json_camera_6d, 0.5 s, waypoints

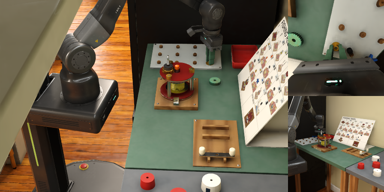R 274 -148 1953, 4 82 58, -29 -54 79, 17. Base. Camera 1041, -4 -81 -58
{"arm": {"position": [0.274, -0.148, 1.953], "rotation": [-0.956, 0.198, -0.218, -0.292, -0.544, 0.787], "gripper": 0.017}, "base": [0.000, 0.000, 0.000]}

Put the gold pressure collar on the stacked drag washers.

{"arm": {"position": [0.167, -0.173, 1.795], "rotation": [-0.996, 0.074, -0.043, -0.078, -0.573, 0.816], "gripper": 0.000}, "base": [0.000, 0.000, 0.000]}
